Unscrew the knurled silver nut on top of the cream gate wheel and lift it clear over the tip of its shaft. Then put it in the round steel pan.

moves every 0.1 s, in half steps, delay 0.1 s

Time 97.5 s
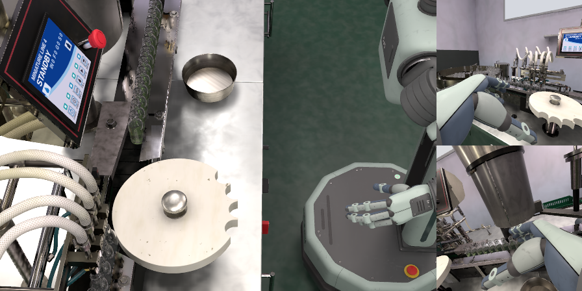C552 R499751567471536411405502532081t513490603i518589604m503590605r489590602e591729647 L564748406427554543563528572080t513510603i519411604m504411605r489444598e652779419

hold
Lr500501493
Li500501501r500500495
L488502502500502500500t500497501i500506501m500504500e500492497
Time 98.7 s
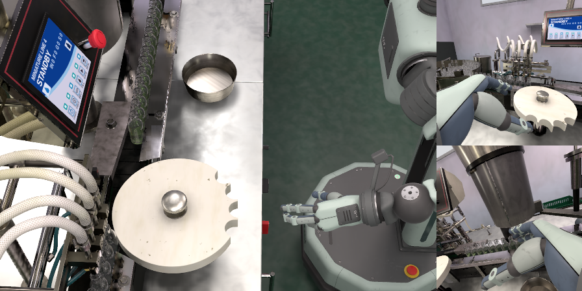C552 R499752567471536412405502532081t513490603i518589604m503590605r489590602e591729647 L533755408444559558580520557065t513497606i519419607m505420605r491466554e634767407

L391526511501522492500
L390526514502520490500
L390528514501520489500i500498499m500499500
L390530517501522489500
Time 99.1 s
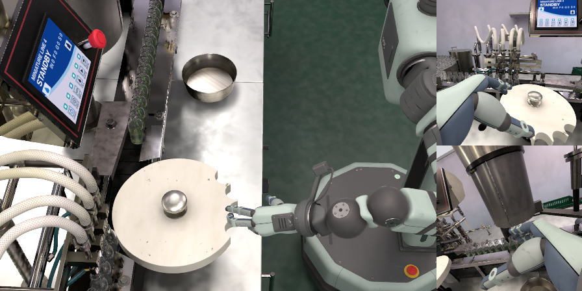C552 R499751567471536412405502532081t513490603i518589604m503590605r489590602e591729647 L508761411459562567590513543073t513504605i520418606m505418605r492466555e612758402

L391532518502522490500
L395534523501520492500
L403536527501518492500
L429532529501516492500
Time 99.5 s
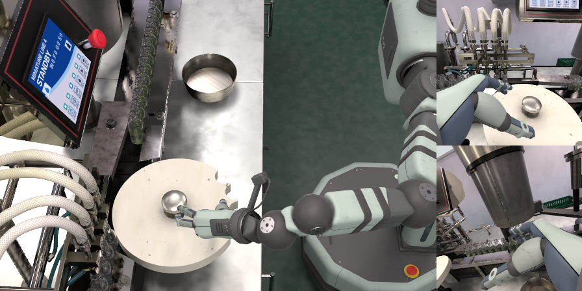C552 R499752567471537412405502532081t513490603i518589604m503590605r489590602e591729647 L485769415477564573596505527073t513504605i520419607m505417605r492466555e584750407

L456526528501512494500
L481516518
L496506508
L504498502500500500500
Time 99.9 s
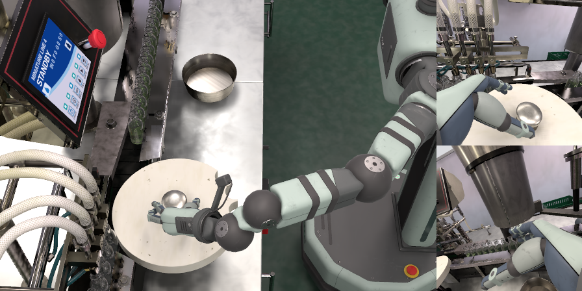C552 R499752567471536411405503532081t513490603i518589604m503590605r489590602e591729647 L473775421487564575598500518073t513504605i520419607m505417605r492466555e567747417

hold
hold
hold
hold
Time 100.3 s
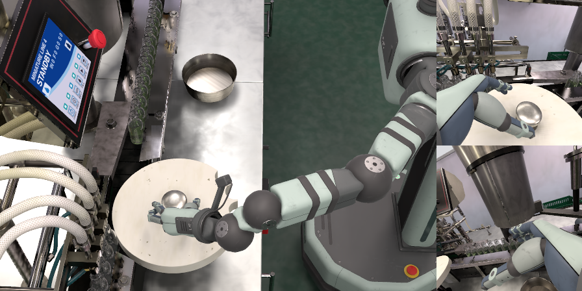C552 R499751567471536412405502532081t513490603i518589604m503590605r489590602e591729647 L473775421487564576598500517073t513504605i520419607m505417605r492466555e566747417

hold
L504496502
hold
hold
L504498505t500501500i500498499
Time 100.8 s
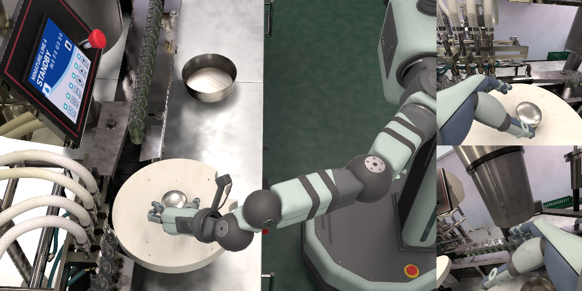C552 R499751567471536411405502532081t513490603i518589604m503590605r489590602e591729647 L473775421487564575598500518073t513504605i520419607m505417605r492466555e566747417

L502508512t500498500i500498499m500504500
L501520517t500496500i500501499m500505500
L499530524500498500500i500503499
L497534528
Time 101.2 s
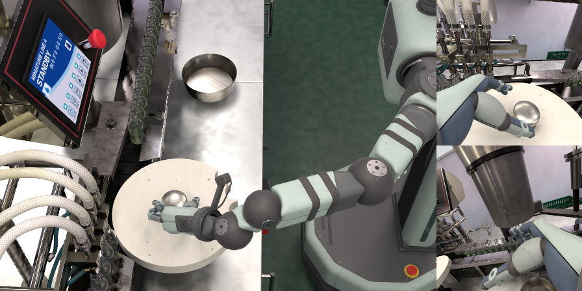C552 R499751567471536411405502532081t513490603i518589604m503590605r489590602e591729647 L473777423487564575598500517069t513503605i519421607m505420605r492466555e568748416

L497532528500498500500i500496499m500502500
L497526525t500488501i500498500m500507500r500500499
L499516518t500499500i500498499m501500500r500500501
L500510513m500498500
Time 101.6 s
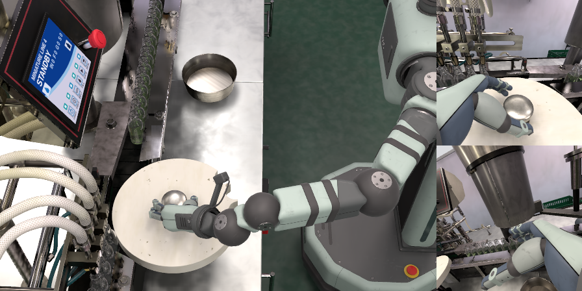C552 R499751567471536411405502532081t513490603i518589604m503590605r489590602e591729647 L472784429486564575598500519065t513499605i520419606m505424605r492466555e571754413

Lr500500501
L503500503i500498500m500499500
Lt500490501i500503501m500506500r500500498
Lt500501500i500501500m500499500r500500499
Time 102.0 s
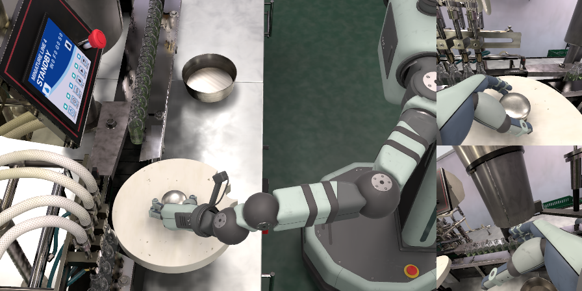C552 R499752567471536411405502532081t513490603i518589604m503590605r489590602e591729647 L472786430486564575598500519065t513499605i520420606m505422605r492466556e571754413

Lt500499499i500504499m500501500
L501500502500498500500t500500499i500506499m500502500r500500501
L498502501t500494499i500509500m500507500
L500500503t500491500i501511500m500510500
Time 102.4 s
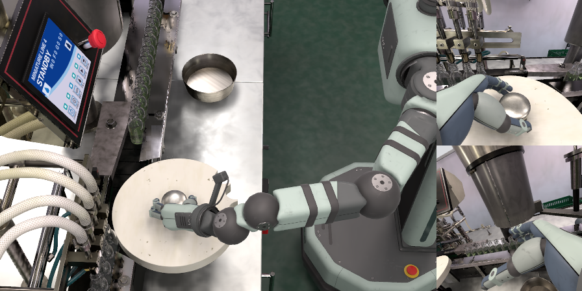C552 R499752567471536411405502532081t513490603i518589604m503590605r489590602e591729647 L472786430485564575598500519059t513496605i519424605m505424605r492466555e571755413

Lt500496500i500502500m500502500
L501498502500498500500t501486499i500504500m500504499r500500498
Lt502475496i499510499m500508498
L503498503500496503500t502470494i499513498m500512497r500500497
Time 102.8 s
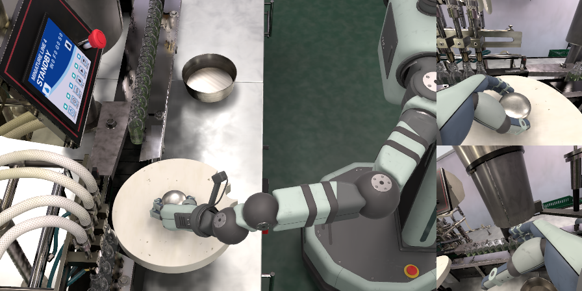C552 R499751567471536411405502532081t513490603i518589604m503590605r489590602e591729647 L471786430485564575598499520051t513493605i520430605m505430605r492466555e571755413

L501496502500492503500t502469493i499517498m500514497
L501496502500486500500t502468492i499518497m500514496r500500498
L501496502500476500500m500513497r500500498
L504496502498458501500i498518497r500500498
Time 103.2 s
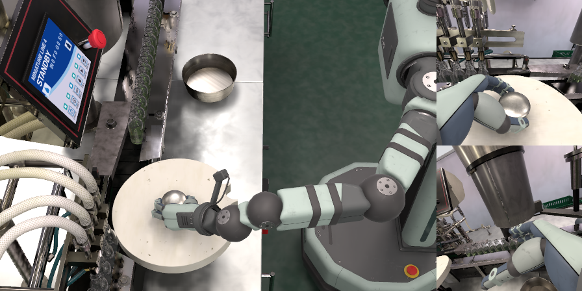C552 R499751567471536411405502532081t513490603i518589604m503590605r489590602e591729647 L471787430481564574597499526046t512491604i521431605m505434605r492466552e574756412

L505496503498440501500t504470493i497517497m500511497r500500498
L505498506500424503500t504472495i497516498m500510498r500500498
L505498506500416503500t504475495i498514498m500508498r500499498
L505500509498414501500t504476496i498513499r500499498
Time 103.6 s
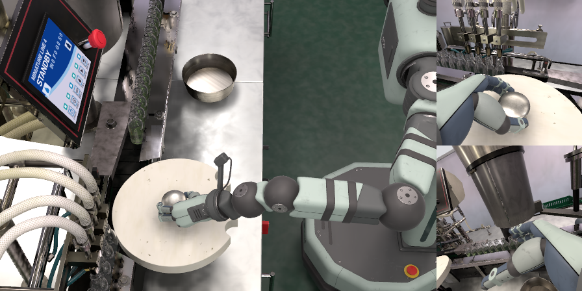C552 R499751567471536411405502532081t513490603i518589604m503590605r489590602e591729647 L471787430454565560578498562045t512491604i520431605m505434605r492466550e583757407

L502500509497418503500t503478497i498512499m501505499r500499498
L501496507497440503500t502479497i498513499e434498533
L501496504498462501500m501504499r500499499
L500498503498472501500t502478496m501505498
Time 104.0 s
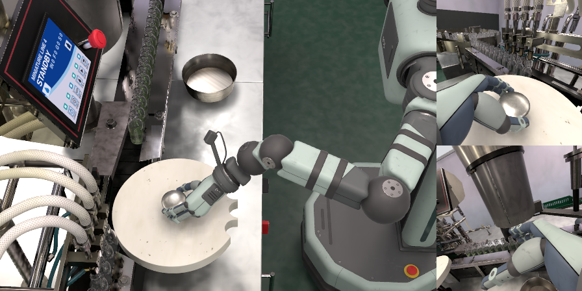C552 R499752567471536411405502532081t513490603i518589604m503590605r489590602e591729647 L472787431428564526534499594046t513491604i520430605m504435605r491465548e574756411

L500498503497474500500t502475495i499515498m501507498r500499499
L500498503499474498500t502472495i498516498m501508498
L498500507499476498500t502470493i498518497m501509497e453478541
L498500510499478498500m501509498e456446544
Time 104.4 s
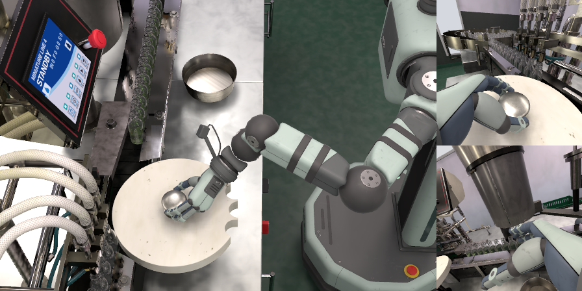C552 R499751567471536411405502532081t513490603i518589604m503590605r489590602e591729647 L472787431424564512515499599045t513490604i520430605m504435605r491464547e564755418

L498500507499478498500t502472494e459418551
L500500503499476498500t502474494m501509498e462414559
L500500500499476498500t502476495e463430563
L500500500499476498500t502477496i498517498m501508499e466442566
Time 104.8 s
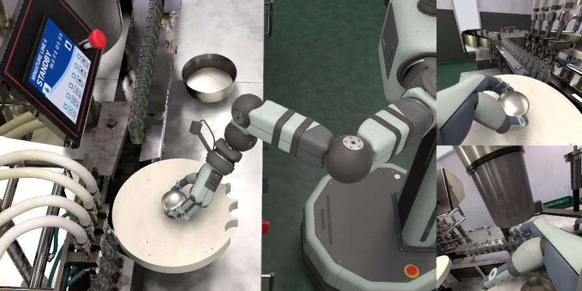C552 R499751567471536412405502532081t513490603i518589604m503590605r489590602e591729647 L471787431423564499498499600044t513489604i520429605m505435605r491464547e557741427

L500500500497478497500t502478496m501507499e467454568
L499498498497478497500t501479496e469468566
L499500498499476498500i498516498m501506498e469478566
L499500498499470498500t501480496e466480582
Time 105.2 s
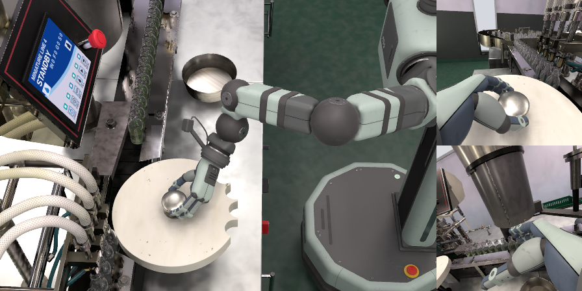C552 R499752567471536411405502532081t513490603i518589604m503590605r489590602e591729647 L471786431425564487482499598045t513489604i520429605m505435605r491464547e551731440

L499502498497452497500t501480497e452490629
L499500498496440498500t501479497m501505499
L497500500497444500500t501476496
L497498500500458500500t500475495m501505499
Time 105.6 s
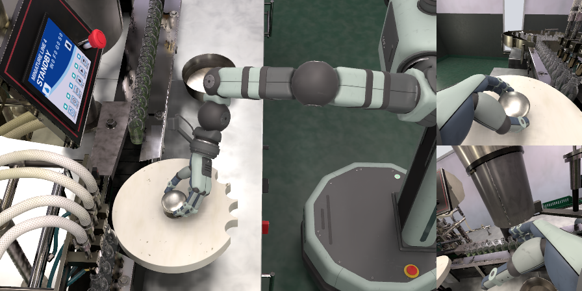C552 R499752568471536411405502532081t513490603i518589604m503590605r489590602e591729647 L471786431433565463452500588045t514491604i520430605m505436604r491464547e542729463

R503496495 L499498498500478500500m501506499
Li498516498
Li498517498m501508498
Lt502477496
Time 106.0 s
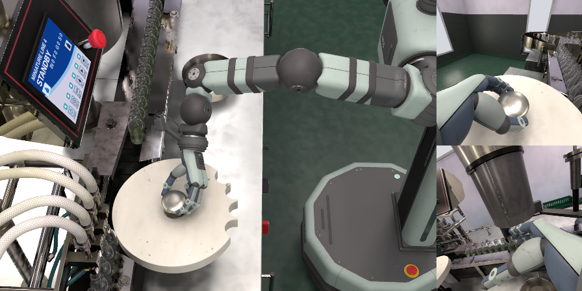C552 R499751567471536411405502532081t513490603i518589604m503590605r489590602e591729647 L471786432441564452436499577045t512489604i520429605m504435605r491464547e539736477

L502498496t501484498i499511499m501505499
L503496497t500496500i500503500m500501500e502500512
L506496498t500501500i500499500m500499500e506492513
L506496498499502498500
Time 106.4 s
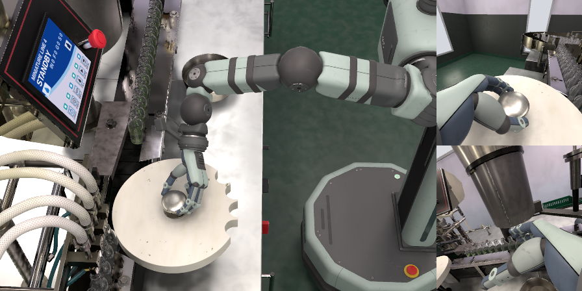C552 R499751567471536411405502532081t513490603i518589604m503590605r489590602e591729647 L471786432441564452437499577046t512490604i520429605m504434605r491464547e539736477

R503498497 Li500499500m501499500
L506496498500506500500t500501500i500499500m501499500
L505496496500514500500t500503500i500496500m501496500e512468493
L507496492499530498500t500508500i500493500m501490500r500501503
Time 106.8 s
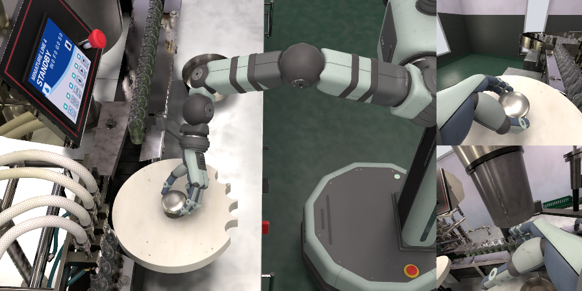C552 R499752567471536411405503532081t513490603i518589604m503590605r489590602e591729647 L471786432439564454440500580050t513492604i520427605m504433605r491464547e540733477

L508496494499544498500t500508500i500495500m502489499r500501504
L508500494502560499500t500504500i500498500m502491499r500500505
L505502491503578500500i500501500m501498500r500501505
L507504489504588499500t500498500i500502500r500501504
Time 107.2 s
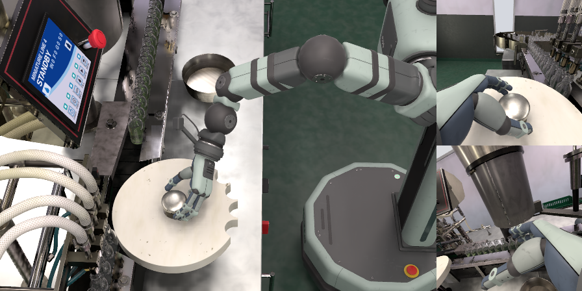C552 R499751568471536411405502532081t513490603i518589604m503590605r489590602e591729647 L471786431426565480474501597065t513499604i520422605m506421605r491465551e547718467

L507504492504588499500i500502500m499502500r500501503e585464382
L502502493503588500500r500501502
L499500493501588502500m500501500
L497498493501588502500
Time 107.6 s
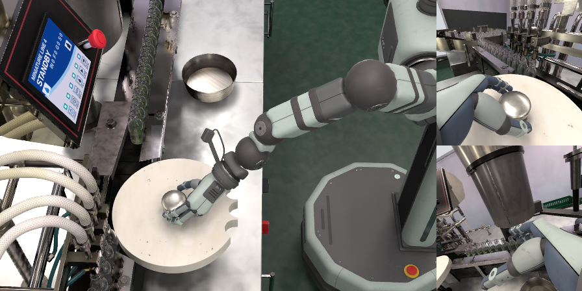C552 R499751567471536411405502532081t513490603i518589604m503590605r489590602e591729647 L472786431430565529538499593061t513498604i520423605m505423605r492466555e565710441

L494496492501592502500
L494496492500590503500
L497498493498584501500
L498498494498568501500
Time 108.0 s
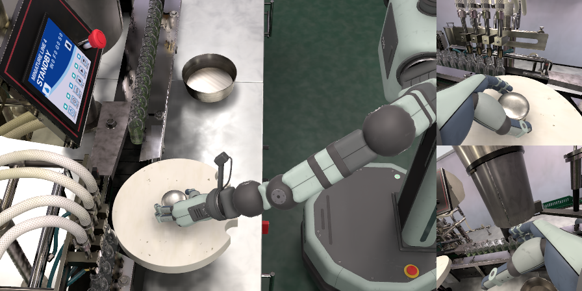C552 R499751567471536411405502532081t513490603i518589604m503590605r489590602e591729647 L471786431461564567586500551061t513498604i520424605m506424605r492466555e572720424

L499500496500550500500
L502500499500532500500
L503498500500514500500
L504496502
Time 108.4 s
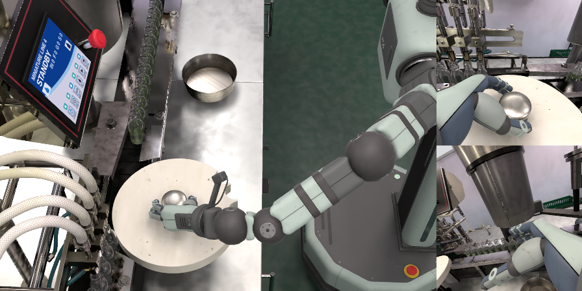C552 R499751567471537412405502532081t513490603i518589604m503590605r489590602e591729647 L471786430485564575598500520061t513498604i520424605m506424605r492466555e566734421

hold
hold
L501498502t500495500i500504500m500504500
L501496502500498500500t500494500i500506500m500505500
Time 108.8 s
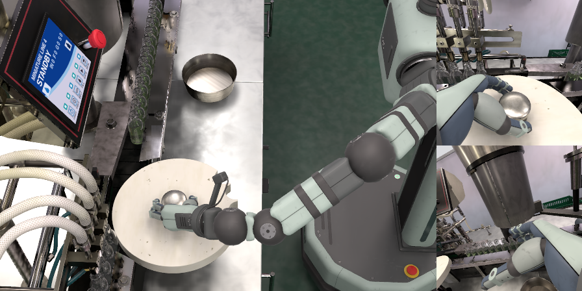C552 R499751567471536411405502532081t513490603i518589604m503590605r489590602e591729647 L471786430485564575598500519061t513497604i520424605m506424605r492466555e566735421

Lt500494500m500505500
L503496503498496501500t500494500i500505500m500505500
L503496503498492501500t500499500i500505500m500505500
L503496503500484500500t500494500i500503500m500502500
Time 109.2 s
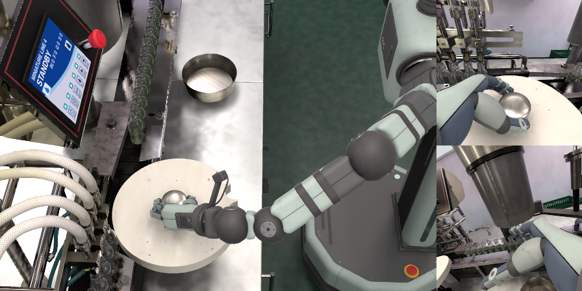C552 R499751567471536411405502532081t513490603i518589604m503590605r489590602e591729647 L471786430483564575598500522051t512493604i520429605m506429605r492466555e567734421

L505498503500462500500t502482499i499508500m500507499r500499498
L508498507500440500500t503470495i499512499m499511498r500500497e533432512
L509498505500426500500t503467493i499513498m499512497
L508498507499418498500t503467493i499516498m500513497r500500498
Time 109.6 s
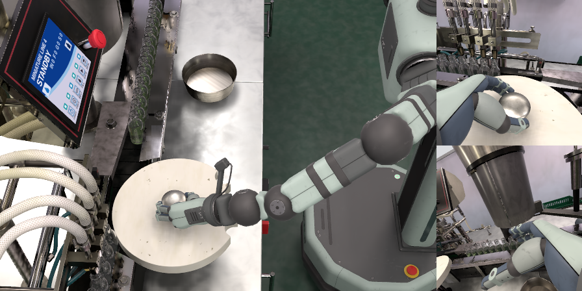C552 R499751567471536411405502532081t513490603i518589604m503590605r489590602e591729647 L471786431460564566585499553047t512491604i520430605m505432605r492466553e572724422

L508498507496412498500t503471493m501511497r500500498
L505498506496412498500t502475495i498514498m501508498r500500498
L505498506497414500500t501479497i498512499m501505499r500500498
L502498506496414501500t500483497i498510499m501503499r500500498
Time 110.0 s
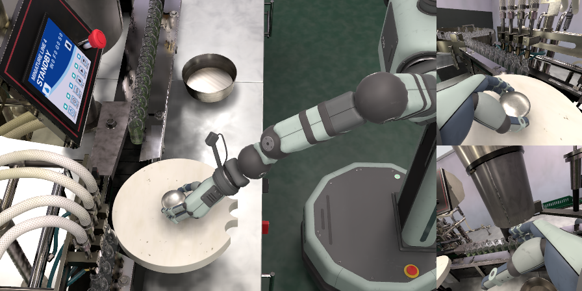C552 R499751567471536411405502532081t513490603i518589604m503590605r489590602e591729647 L471786431429565528536499593045t513490605i521430605m505434605r492466551e569711435

L499496506496412501500t500487499i499508500m501501500r500499498
L499496506496412501500t500489499i499507500m501500500r500499498
L500496503497418500500
L500498503498426501500t501484498i499509499m501503499r500499499e435578614
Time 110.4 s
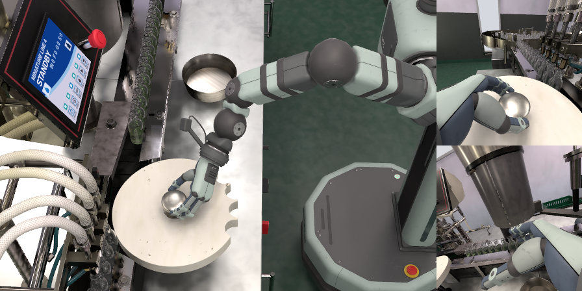C552 R499752567471536411405503532081t513490603i518589604m503590605r489590602e591729647 L471786431426565480474500597047t512491604i520430606m504433606r492465548e551715460

L501498502498436501500t502480497i499511498m501506498r500499499e449584608
L500496500497452500500t502478497m501506498e463586584
L500496500500474500500i499512499r500499499
L502496499500492500500t501480497i499511499
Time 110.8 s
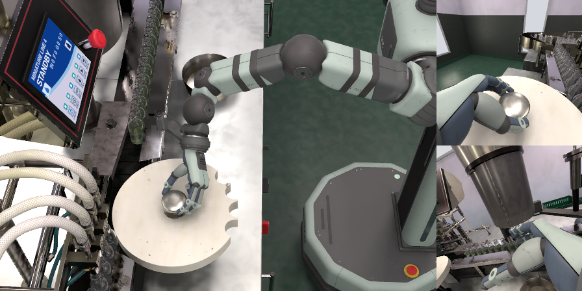C552 R499752568471536411405503532081t513490603i518589604m503590605r489590602e591729647 L471786432440564452437500578046t513490604i520430605m504433605r492464547e541730481

L505496496t501482497
hold
Lt501487499i499509500m501504499
L504496499t500496500i500503500m500501500
L504496499499502498500t500501500i500499500m500499500e500502510
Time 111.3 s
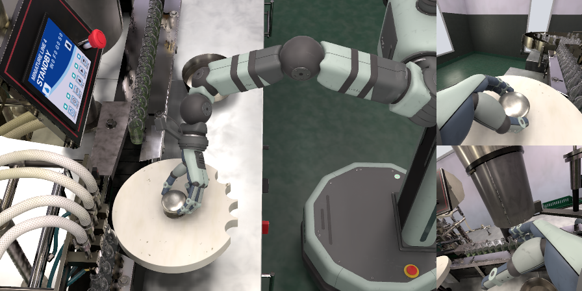C552 R499751567471536411405502532081t513490603i518589604m503590605r489590602e591729647 L471786432441564452436499577046t512490604i520429605m504433605r492464547e540732482

L504496499499506498500e505492509
L506496498500512500500i500499500m501499500e509476498
L508498494500532500500t500501500i500499500m501499500
L508498491500554500500t500503500i500497500m501497500
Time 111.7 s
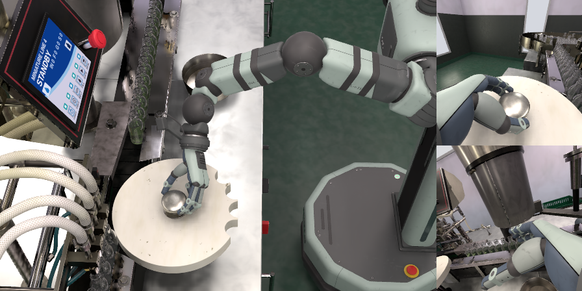C552 R499752567471536411405503532081t513490603i518589604m503590605r489590602e591729647 L471786432439564454440500580050t512492604i520427605m503431606r492464547e542729483

L508498491502572499500t500507500i500494500m501492499r500501502
L507500492502584499500t500506500i500496500m502492499r500502505
L507504492502590499500t500504500i500499500r500502506
L504506492503588500500t500501500m501499500r500502506
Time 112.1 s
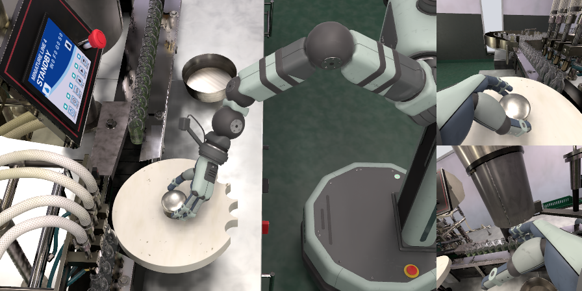C552 R499751567471536411405502532081t513490603i518589604m503590605r489590602e591729647 L471785431424565489486501599061t512498604i520423605m505424605r492465548e553711467

L501502492503586500500t500499500e563490384
L498500491503586500500r500500503
L495496491501588502500
L494496492501592502500
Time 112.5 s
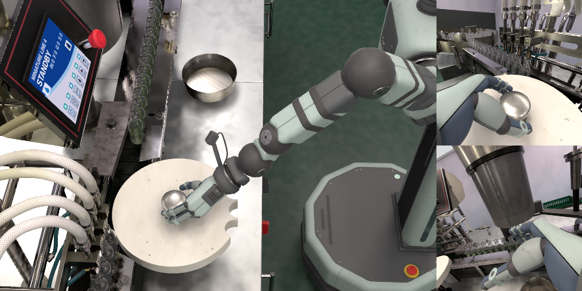C552 R499751567471536411405502532081t513490603i518589604m503590605r489590602e591729647 L472786431433564537548499588062t512498604i520424605m506423605r492467554e566707443

L495498494501588502500
L495500494498582501500
L498500494498566501500
L501500494500548500500
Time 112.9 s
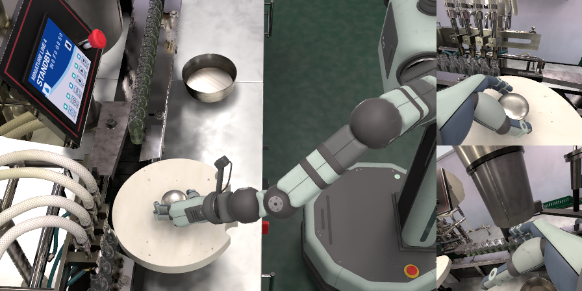C552 R499751567471536412405502532081t513490603i518589604m503590605r489590602e591729647 L471785431468564570591500542062t512498604i520424605m506423605r492466555e566723427

L503498497500528500500
hold
hold
hold
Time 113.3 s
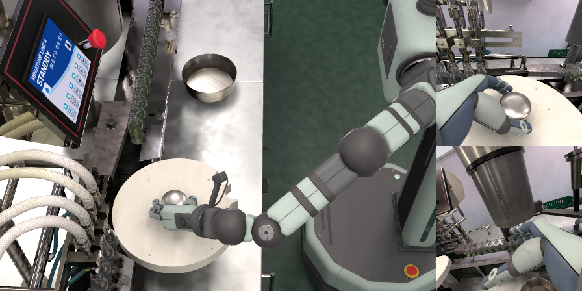C552 R499751567471537412405502532081t513490603i518589604m503590605r489590602e591729647 L471786430485564575598500519062t512498604i520424605m506423605r492466555e563734423

Lt500499500i500501500m500501500
L500498503t500495500i500504500m500504500
L500498503500498500500t500494500i500505500m500505500
L503498503500496500500i500505500m500505500
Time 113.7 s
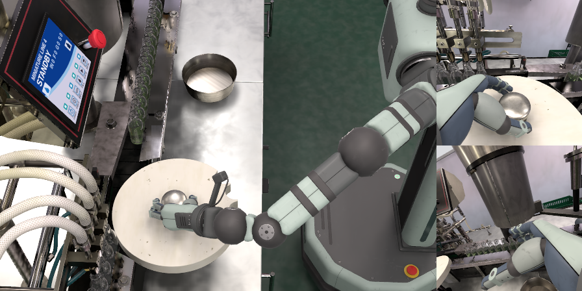C552 R499751567471536411405502532081t513490603i518589604m503590605r489590602e591729647 L471786430485564575598500520060t512497604i520425605m506424605r492466555e563734423

L504498502500490500500t500495500i500505500m500505500
L505498503498482501500t500501500i500505500m500505500
L505496506498464501500t500495500i500502500m500502500
L507496505500442500500t501483499i499507500m500506499r500500498
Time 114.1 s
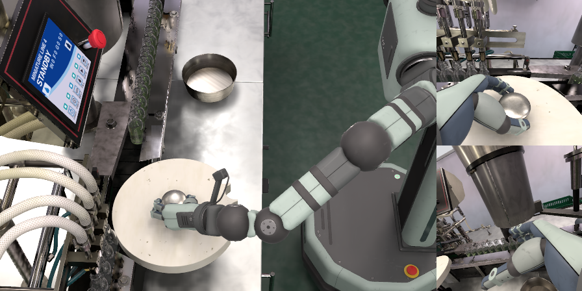C552 R499751567471536412405502532081t513490603i518589604m503590605r489590602e591729647 L471786431479564574596500527051t512494604i520430605m505430605r492466555e564730424

L509498505499426498500t502470495i499511499m500511498e522418544
L512498506499416498500t503468493i499513498m499513497r500500497e509426559
L511500507499414498500t503468492i499516497m499515496e487438580
L507500505496414498500t503472494m500514497r500500498e463456597
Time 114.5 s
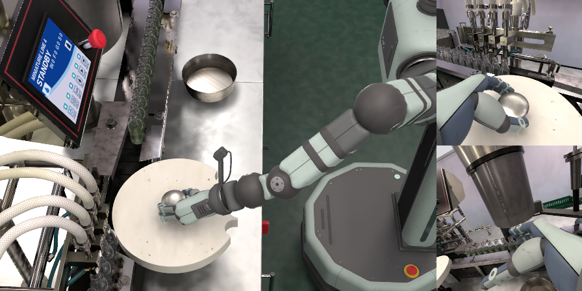C552 R499751567471536411405502532081t513490603i518589604m503590605r489590602e591729647 L471786431446564555570499571046t512490604i520430605m505432605r492466553e569712434

L507498505496414498500t502477496i498515499m501510498r500500498
L507498505496416501500t501482497i498512499m501504499r500500498
L504496505496414501500t499489499i498508500m501501500r500500498
L503494503497412500500t498492499i498507500m501500500r500500498
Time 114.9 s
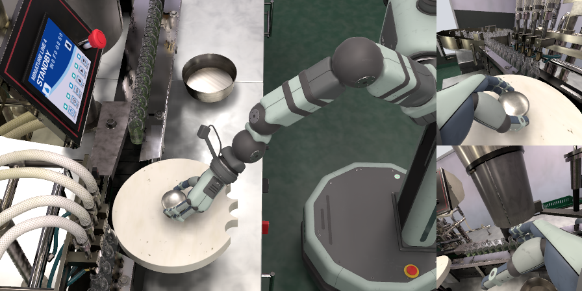C552 R499752567471536411405503532081t513490603i518589604m503590605r489590602e591729647 L471786432425565512515499599045t514489605i521429605m504435605r492466551e559707456

L501494504496416501500t498494500i499506500m502499500r500499498
L501496504496424501500t499492499i499508499m502501499
L503496503498438501500t500487499i499510499m502504499r500499499
L504496502498452501500t500481497i499513499m501507498r500499499
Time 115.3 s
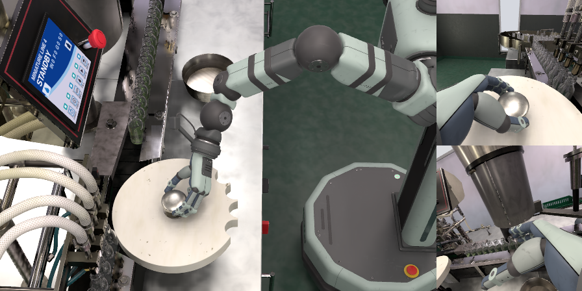C552 R499752567471536411405503532081t513490603i518589604m503590605r489590602e591729647 L471786432432565466455500589047t513491605i520429605m504432606r492465549e545721476

L504496502497472500500t500480497m501507498e478564543
R504498499 Lt500481497i498513499r500499499
Lt499483497
Lt499484498m501505499
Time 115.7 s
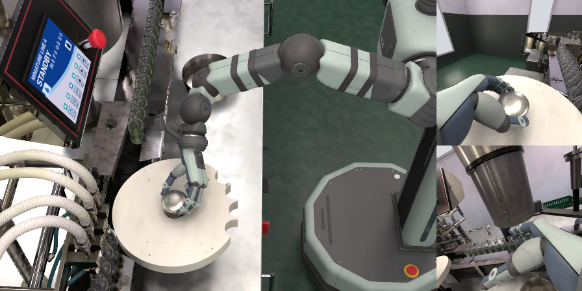C552 R499752567471536411405503532081t513490603i518589604m503590605r489590602e591729647 L471786432441564451436499577045t513489605i521429605m505433605r492464548e540732484

Lt499487498i498510499m501504499
L506494501t500495500i500504500m500502500
L506494501499502498500t501500500i500499500m500500499
L507494499499506498500t500501500m500499500
L506494498499512498500i500499500
